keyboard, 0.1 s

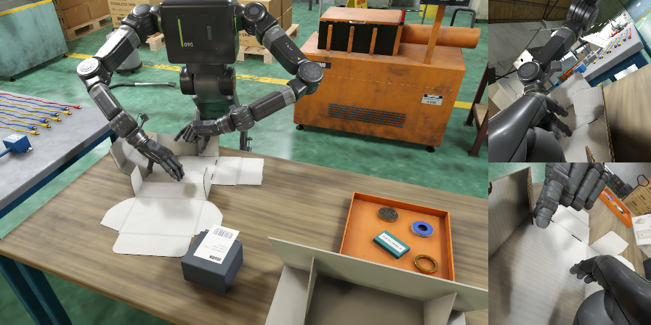R -303 764 1011, 4 100 -3, 97 -4 -24, 96, tips 15 -14 122, 21 106 124, 4 106 125, -12 106 122, -28 104 102. L -225 708 1104, -57 82 -4, 82 57 6, 60, tips 13 4 124, 15 -98 125, 6 -44 74, -10 -40 66, -21 -39 60. Base. Camera 778, -2 59 81, 100 4 0

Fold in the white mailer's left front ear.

R> x6 L> x1
